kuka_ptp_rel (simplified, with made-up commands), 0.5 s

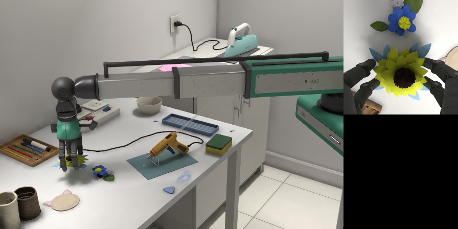R joints 9 195 210 0 -90 -87, 923 -135 800, 0 0 -100, 21 98 0, 73, tips 18 -49 147, 18 41 147, -18 43 147, -18 -44 147. Torso joints 716. Camera 931 1190 1555, -22 -88 -42, -97 26 -2

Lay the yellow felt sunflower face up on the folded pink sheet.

GRIP(71.5)
SET_torso({t1 49.9})
